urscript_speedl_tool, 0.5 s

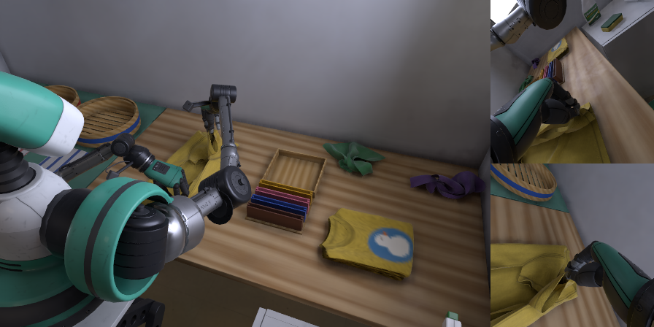R -141 732 1041, -2 100 4, -40 -5 91, 0, tips 15 44 125, 22 52 126, 6 52 126, -13 47 122, -28 49 110. L -221 781 751, 17 98 -6, -94 18 29, 0, tips 16 -42 125, 23 -53 126, 4 -49 125, -13 -47 121, -28 -49 110. Base. Camera 1680, -2 65 76, 100 3 0

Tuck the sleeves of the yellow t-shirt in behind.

speedl(in_tool([0.040, 0.046, 0.082, -0.03, -0.01, 0.22]), a=5) # right
rq_move(255) # right
set_thumb([0.000, 0.000, 0.000]) # right
set_index([0.000, 0.000, 0.000]) # right
set_middle([0.000, 0.000, 0.000]) # right
set_ring([0.000, 0.000, 0.000]) # right
set_little([0.000, 0.000, 0.000]) # right
speedl(in_tool([-0.002, 0.035, 0.017, 0.03, 0.00, 0.00]), a=5) # left
rq_move(255) # left
set_thumb([0.000, 0.000, 0.000]) # left
set_index([0.000, 0.000, 0.000]) # left
set_middle([0.000, 0.000, 0.000]) # left
set_ring([0.000, 0.000, 0.000]) # left
set_little([0.000, 0.000, 0.000]) # left
set_base([0.000, 0.000, 0.000])
